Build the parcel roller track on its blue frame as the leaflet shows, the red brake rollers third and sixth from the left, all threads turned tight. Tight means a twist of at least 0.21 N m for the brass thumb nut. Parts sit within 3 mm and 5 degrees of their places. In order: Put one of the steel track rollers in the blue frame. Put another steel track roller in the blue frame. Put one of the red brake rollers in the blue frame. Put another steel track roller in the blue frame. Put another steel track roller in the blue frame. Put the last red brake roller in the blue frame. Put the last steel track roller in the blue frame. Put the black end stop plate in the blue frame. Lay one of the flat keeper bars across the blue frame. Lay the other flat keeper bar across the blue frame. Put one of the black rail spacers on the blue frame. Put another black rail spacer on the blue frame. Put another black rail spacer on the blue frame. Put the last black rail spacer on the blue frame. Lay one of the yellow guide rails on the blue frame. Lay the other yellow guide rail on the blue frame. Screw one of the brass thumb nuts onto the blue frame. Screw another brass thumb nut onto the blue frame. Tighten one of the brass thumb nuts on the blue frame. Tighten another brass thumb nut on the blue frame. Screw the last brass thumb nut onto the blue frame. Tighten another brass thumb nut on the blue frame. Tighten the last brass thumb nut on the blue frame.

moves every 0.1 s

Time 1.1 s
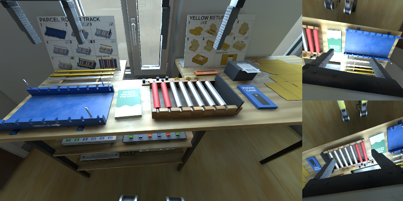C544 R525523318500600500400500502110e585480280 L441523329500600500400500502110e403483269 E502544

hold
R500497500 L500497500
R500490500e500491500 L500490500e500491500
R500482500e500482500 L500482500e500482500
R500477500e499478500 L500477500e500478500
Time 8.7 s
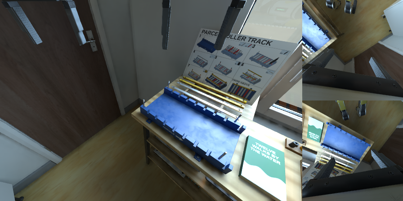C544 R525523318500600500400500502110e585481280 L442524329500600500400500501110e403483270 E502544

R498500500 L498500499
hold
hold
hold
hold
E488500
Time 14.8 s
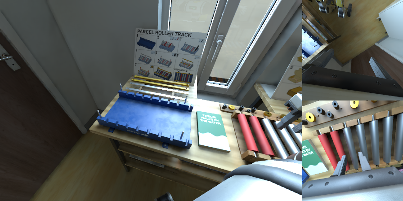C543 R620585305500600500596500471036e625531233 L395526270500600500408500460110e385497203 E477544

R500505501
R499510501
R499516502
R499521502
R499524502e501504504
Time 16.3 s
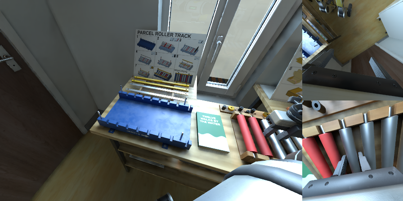C543 R620604306500600500596500472027e625535236 L395528270500600500408500460110e385497203 E477544

hold
hold
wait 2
R500495500
R500489500
R498477500
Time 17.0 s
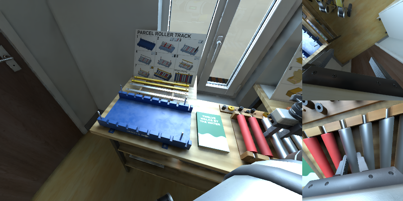C543 R620601306500600500596500472027e625535235 L395528270500600500408500460110e384497203 E477544

R496467501e500496498
R492461503e501496501
R486461506e502497506
R474471511e504498516
R463483516
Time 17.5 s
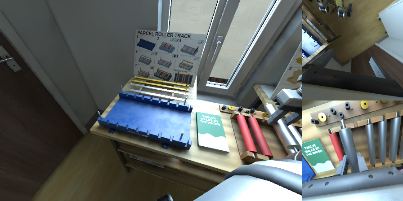C543 R611583310500600500596500472027e626533238 L395528270500600500408500460110e384497203 E477544

R456493519
R452498521
R451500521
R451500521
R451499521
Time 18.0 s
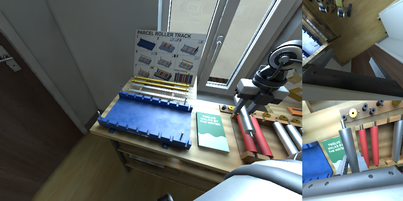C543 R584582321501600500596499472027e627531261 L395528270500600500408500460110e384497203 E477544

R450499521
R449500518
R449500515
R448499512
R447499511
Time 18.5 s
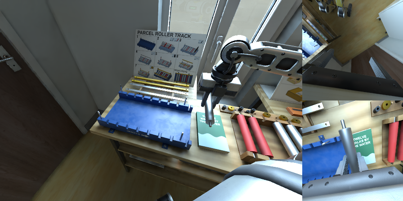C543 R556581329500600499596499472027e619530289 L395528270500600500408500460110e384497203 E477544

R447499511e470497546 Le500500501
R448500511
R448499511
R447500510
R447499510
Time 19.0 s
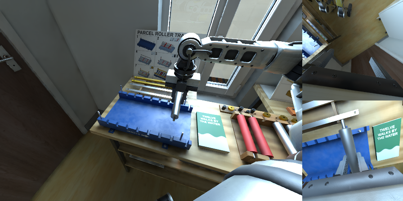C543 R526582335501600499596499472027e598529313 L395528270500600500408500460110e384497203 E477544

R447499510
R447500510e452495525
R448500511e451497521
R448499511e452498516
R448500510
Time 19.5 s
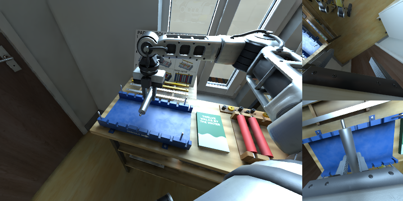C543 R497581340500600499596499472027e571527326 L395527270500600500408500460110e384497203 E477544

R447499511
R447498511
R449500511
R453502510
R462506509
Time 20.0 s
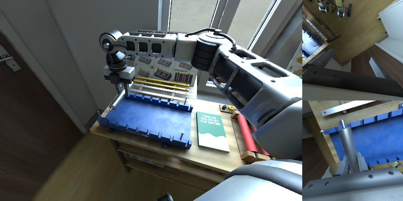C543 R469582345500600499596499472027e541528327 L395527270500600500408500460110e385497203 E477544

R473510507
R485514505
R493516503
R497512502
R499506501
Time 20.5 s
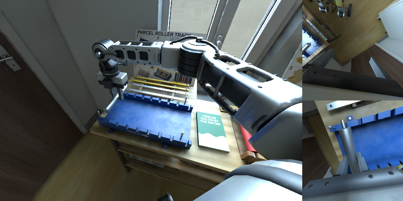C543 R463589347500600500596500472027e532531325 L395527270500600500408500460110e385497203 E477544

R500502500
hold
hold
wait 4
R500504500
R499509500
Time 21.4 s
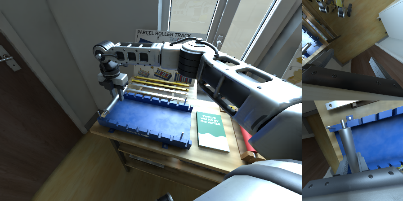C543 R463590347500600500596500472027e532532325 L395527270500600500408500460110e385497203 E477544

R499516500
R499520500
R500521500
R500519501
R500515501
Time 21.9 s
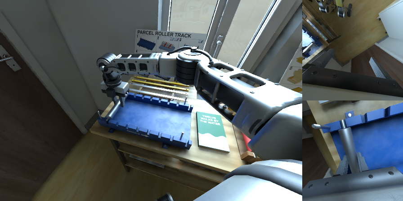C543 R462601347500600500596500472027e531537325 L395527270500600500408500460110e385497203 E477544

R500511500
R500506500
R499503500
hold
R500501500500500500510
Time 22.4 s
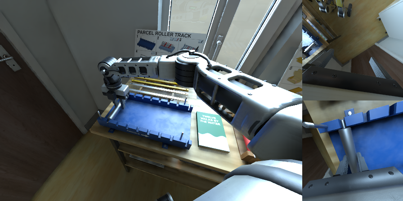C543 R462603347500600500596500473029e530539324 L395527270500600500408500460110e385497203 E477544

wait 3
R500500500
hold
hold
R500496500
R500490500
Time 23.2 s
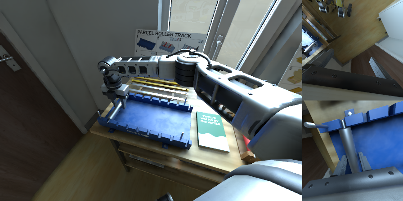C543 R462602347500600500596500472037e530539324 L395527270500600500408500460110e385497203 E477544

R501479500
R502470499
R506463498
R511460497
R522468495
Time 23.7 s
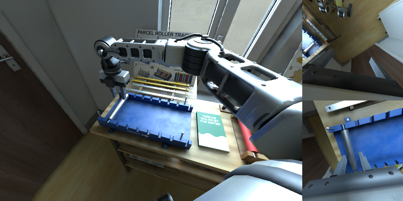C543 R466584346500600500596500472037e535530326 L395527270500600500408500460110e385497203 E477544

R533479493500500500500
R543490492
R549497491
R552500490
R552501489
